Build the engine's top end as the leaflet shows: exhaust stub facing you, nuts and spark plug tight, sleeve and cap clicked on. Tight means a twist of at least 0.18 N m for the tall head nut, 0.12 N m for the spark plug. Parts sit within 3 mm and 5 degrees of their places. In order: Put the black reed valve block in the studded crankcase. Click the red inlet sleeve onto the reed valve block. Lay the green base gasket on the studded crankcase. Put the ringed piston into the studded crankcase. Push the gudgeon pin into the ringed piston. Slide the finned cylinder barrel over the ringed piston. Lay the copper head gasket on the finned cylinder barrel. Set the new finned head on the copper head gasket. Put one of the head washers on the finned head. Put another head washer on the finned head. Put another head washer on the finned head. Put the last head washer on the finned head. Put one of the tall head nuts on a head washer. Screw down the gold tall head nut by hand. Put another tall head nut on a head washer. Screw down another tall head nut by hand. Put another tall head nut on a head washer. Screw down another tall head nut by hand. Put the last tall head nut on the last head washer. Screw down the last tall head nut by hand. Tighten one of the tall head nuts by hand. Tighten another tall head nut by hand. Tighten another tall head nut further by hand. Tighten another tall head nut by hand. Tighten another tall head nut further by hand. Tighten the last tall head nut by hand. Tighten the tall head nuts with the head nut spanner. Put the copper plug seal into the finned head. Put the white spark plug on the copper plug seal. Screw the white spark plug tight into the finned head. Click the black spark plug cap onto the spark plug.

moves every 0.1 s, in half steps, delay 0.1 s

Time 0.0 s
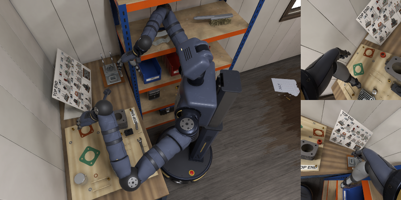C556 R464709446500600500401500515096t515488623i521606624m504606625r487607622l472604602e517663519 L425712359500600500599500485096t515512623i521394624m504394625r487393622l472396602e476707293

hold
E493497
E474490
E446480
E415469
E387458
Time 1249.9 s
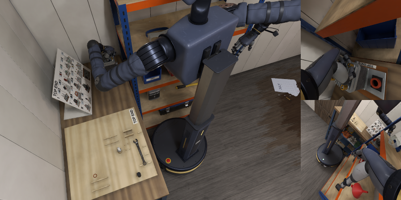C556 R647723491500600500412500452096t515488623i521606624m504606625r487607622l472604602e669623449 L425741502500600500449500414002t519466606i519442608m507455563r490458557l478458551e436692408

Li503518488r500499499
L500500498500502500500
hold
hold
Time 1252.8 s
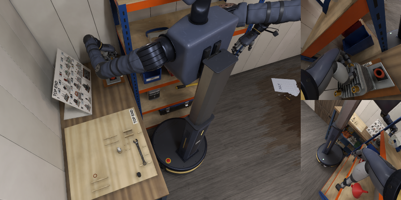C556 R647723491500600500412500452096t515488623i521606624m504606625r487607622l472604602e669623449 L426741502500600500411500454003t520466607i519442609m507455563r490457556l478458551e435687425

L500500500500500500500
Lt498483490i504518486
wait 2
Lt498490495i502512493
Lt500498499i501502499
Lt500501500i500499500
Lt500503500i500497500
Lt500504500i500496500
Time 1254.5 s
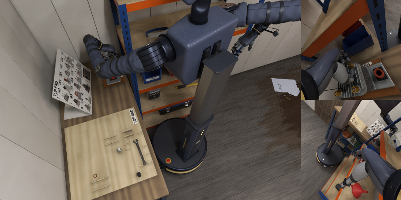C556 R647723491500600500412500452096t515488623i521606624m504606625r487607622l472604602e669623449 L426741502500600500411500455015t518474607i517432608m507457573r490460562l478461558e435687425

hold
Lr500499501
Lr500499501
Lr500499501
L500500498505500503500
L500500498514496507500
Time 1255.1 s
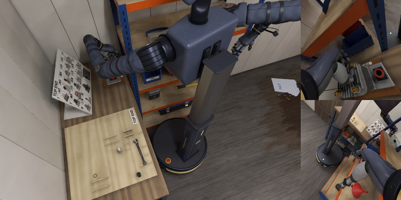C556 R647723491500600500412500452096t515488623i521606624m504606625r487607622l472604602e669623449 L426741503500600501411500455015t517474607i517432608m507456574r490460566l478461560e435687425

L499500496523494511500
L501500496528494514500
L501500496528492516500
L501498496528492516500
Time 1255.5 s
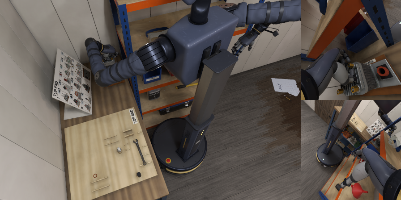C556 R647723491500600500412500452096t515488623i521606624m504606625r487607622l472604602e669623449 L425741503490598517413499451015t517474607i517432608m507456574r490460566l478461560e435690415

L500498498528492516500
L500500500526492516500
L501500498526492516500
L501500498526494516500
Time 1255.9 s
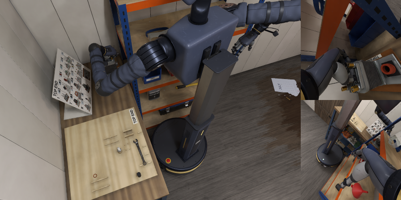C556 R647723491500600500412500452096t515488623i521606624m504606625r487607622l472604602e669623449 L425740503476590535416499445015t517474607i517432608m507456574r490460566l478461560e437694402

L501500498526494516500
L500500498527492518500
L500500498527492518500
L501500498527492518500
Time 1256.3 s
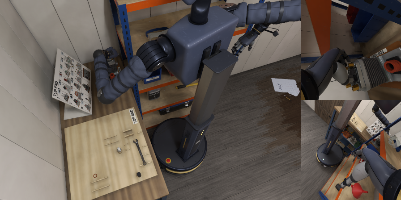C556 R647723491500600500412500452096t515488623i521606624m504606625r487607622l472604602e669623449 L424740503462578550420499441015t517474607i517432608m507456574r490460566l478461560e440698392

L501500498522494515500
hold
L500500500503500503500
hold
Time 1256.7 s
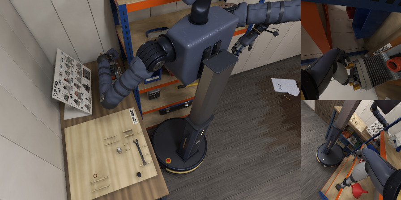C556 R647723491500600500412500452096t515488623i521606624m504606625r487607622l472604602e669623449 L424739503454567558422500438015t517474607i517432608m507456574r490460566l478461560e444700386

hold
L500500500
hold
hold
L500498502
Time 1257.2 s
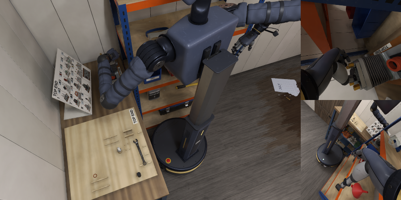C556 R647723491500600500412500452096t515488623i521606624m504606625r487607622l472604602e669623449 L424739503454567558422499438015t517474607i517432608m507456574r490460566l478461560e444700386

L501498504501498498500
hold
L500500502
hold
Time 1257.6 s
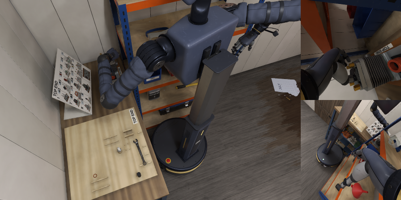C556 R647723491500600500412500452096t515488623i521606624m504606625r487607622l472604602e669623449 L424739504454567558422501437015t517474607i517432608m507456574r490460566l478461560e444700386

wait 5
Lt500495500i501505500
hold
Li501505500
Li500505500
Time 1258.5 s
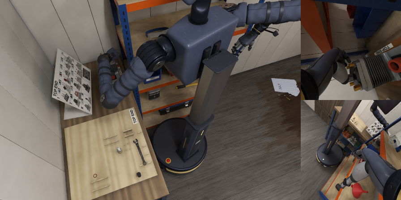C556 R647723491500600500412500452096t515488623i521606624m504606625r487607622l472604602e669623449 L424739504454567558422501437008t517470607i518436608m507456574r490460566l478461560e444700386

Lt500499500i500505500
Lt500498500i500505500
Lt500497500i501505500
Lt500496500i500501500
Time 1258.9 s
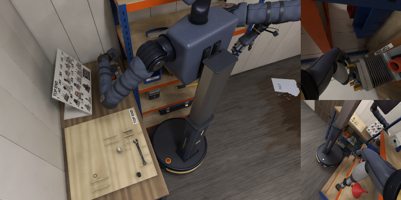C556 R647723491500600500412500452096t515488623i521606624m504606625r487607622l472604602e669623449 L424739504454567558422501437004t517468607i518441608m507456574r490460566l478461560e444700386

Lt500499498i500502498
Lt501496497i501505497m500500498r500500498l501499498
Lt501494496i502508496m500500497r500500497
Lm500500497r500500497l501499497
Lt500493497i501508496m500500497r500500497
Lm500500497r500500497l500500498
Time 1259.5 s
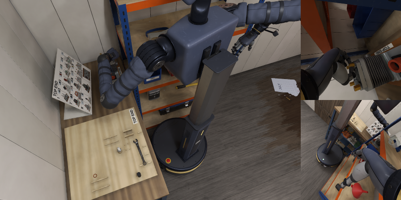C556 R647723491500600500412500452096t515488623i521606624m504606625r487607622l472604602e669623449 L424739504454567558422501437002t518466606i519443608m507456571r490460563l479460557e444700386

Lm500500497r500500497l500500498
L500500498500508500500t501488494i502513493m500500497r500500497l500500498
L500500498498524500500t502482489i504518488m500500497l500499498
L500500498498526500500t503481489i503519487m500500497r500499498l500499498
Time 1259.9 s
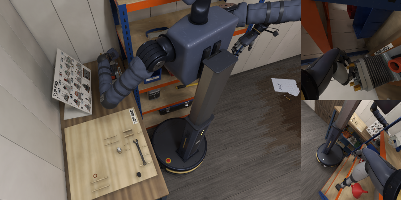C556 R647723491500600500412500452096t515488623i521606624m504606625r487607622l472604602e669623449 L424739504455567559421501439001t518466606i520443608m507456567r490460560l479460555e444700386

L500502498500514500500t502480488i501520485r500499498l500499498
L500500500t503481489m500499498l500499498
Lt502482489i504518487r499499498
hold
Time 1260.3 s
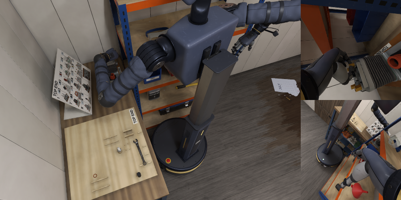C556 R647723491500600500412500452096t515488623i521606624m504606625r487607622l472604602e669623449 L425739504462567564414501449000t517464605i519445608m507456564r491459557l478459552e442698388

L500502498500508500500r499499499
L500502498500522500500m500500499r500498499
L500500498500526500500t503481489i504520487
Li505520486
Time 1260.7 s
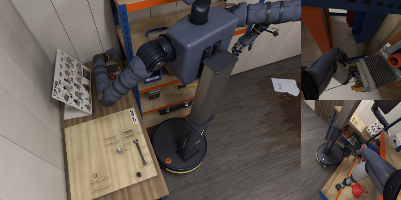C556 R647723491500600500412500452096t515488623i521606624m504606625r487607622l472604602e669623449 L425739504467567567410500455000t517463605i519444609m507455563r490458556l477458551e442698389

Li505520485
Lt503481489i505521484
Li505521483
L500500500500500500500
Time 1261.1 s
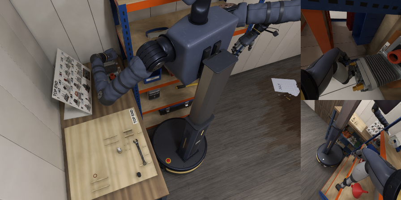C556 R647723491500600500412500452096t515488623i521606624m504606625r487607622l472604602e669623449 L424738504471566569408501461000t518461605i518445610m507455563r490457556l477458551e441698390

Lt503482489
hold
hold
Lt505488493i505520484
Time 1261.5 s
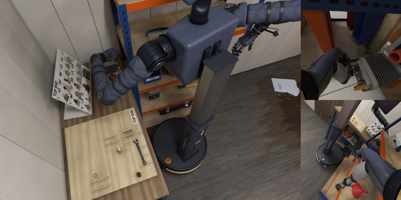C556 R648723491500600500412500453096t515488623i521606624m504606625r487607622l472604602e669623449 L425737504471565570408501461000t515456602i519447609m507455563r490457556l477458551e441698390

Lt501501506i502509492
Lt501500509i502508494m499500502r499500501
Lt500504510i500502498m499500502r500501501
Lt500506510i500502499r500501502l501501501
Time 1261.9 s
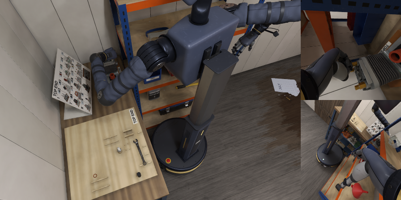C556 R647723491500600500412500452096t515488623i521606624m504606625r487607622l472604602e669623449 L424736504471565570408501461000t519445592i521457603m507455563r490457556l478458551e441697390

Lt500510511i500498500m500500502r500501502
Lt499517512i498487503m500501506r500503503l501503503
Lt499526514i497478504m500503507r500501505l500501504
Lt499525513i497478504m500501508r500501506l500501505
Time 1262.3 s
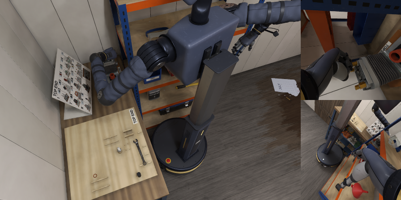C556 R648723491500600500412500452096t515488623i521606624m504606625r487607622l472604602e669623449 L424736504471565570408500461000t519446592i521454604m506455565r490459558l478460553e441697390

Lt500517509i497484501m500500506r500500506l501500505
Lt500507502m500499503
Li499496501
Li500501501
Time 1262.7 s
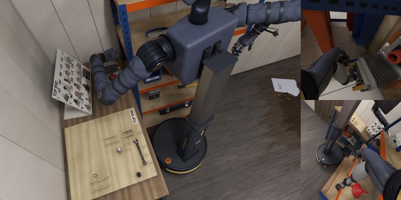C556 R647723491500600500412500452096t515488623i521606624m504606625r487607622l472604602e669623449 L424738504471566569408501461013t517472606i517431607m506457574r490460566l479461559e441698390

Lt500501500
Li500502500
hold
hold
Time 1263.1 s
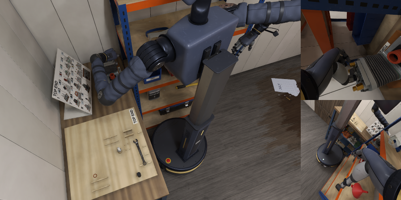C556 R647723491500600500412500453096t515488623i521606624m504606625r487607622l472604602e669623449 L424738504471566569408501461014t518474606i517432608m506456574r490460566l479461560e441698390

L500500502
hold
hold
L501502498498492500500
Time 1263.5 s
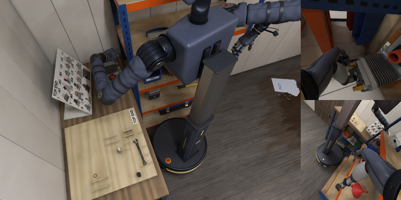C556 R647723491500600500412500452096t515488623i521606624m504606625r487607622l472604602e669623449 L424738504471566569408501461014t518474606i517432608m506456574r490460566l479461560e441698390

L503506497498482500500
L503506497498478500500
L501502498500476500500
L501500498500474498500
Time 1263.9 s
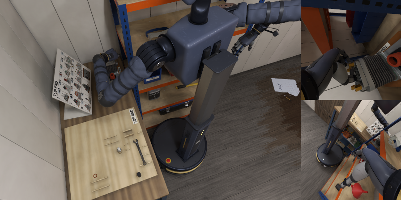C556 R647723491500600500412500452096t515488623i521606624m504606625r487607622l472604602e669623449 L425739504464567565413500451014t518474606i517432608m506456574r490460566l479461560e442698388

L501500498500476498500
L500500500500484500500
hold
hold
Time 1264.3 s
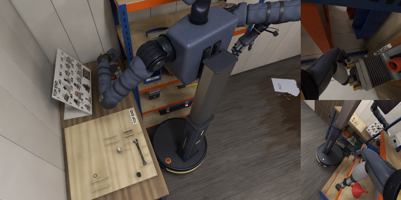C556 R647723491500600500412500452096t515488623i521606624m504606625r487607622l472604602e669623449 L424739503454567558422500438014t518474606i517432608m506456574r490460566l479461560e443699385

hold
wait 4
Lt500495500i501505500
hold
Li501505500
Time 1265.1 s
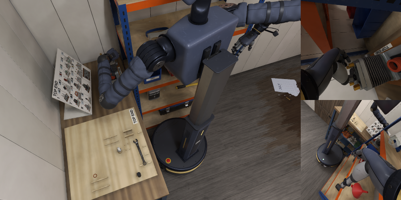C556 R647723491500600500412500452096t515488623i521606624m504606625r487607622l472604602e669623449 L424739503454567558422500437013t517473606i517434608m506456574r490460566l479461560e443699385

Li500505500
Lt500499500i500505500
Lt500498500i500505500
Lt500497500i500500499
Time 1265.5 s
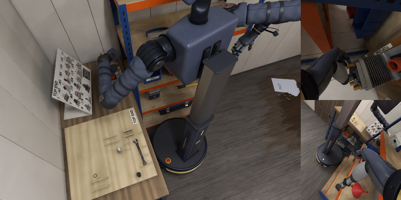C556 R647723491500600500412500452096t515488623i521606624m504606625r487607622l472604602e669623449 L424739503454567558422500437005t518468606i518440608m506457574r490460566l479461560e443699385

Lt500496500i500499499
Lt500499500i500501499
Lt500499499i501505499m500500499r500500499l500500499
Lt500497497i501508497m500500497r500500497l500500497
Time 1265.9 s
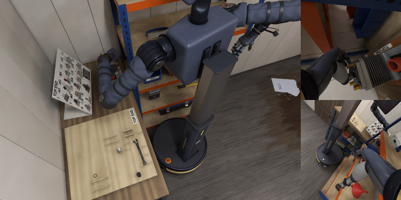C556 R647723491500600500412500452096t515488623i521606624m504606625r487607622l472604602e669623449 L424739503454567558422500437003t517466606i518440608m506456574r490460566l479461560e443699385

Lt501494497i502509496l501500497
Lt501494497m500500497r500500497
Lt501493497m500500497r500500497l501499498
Li501508496m500500497l500500498
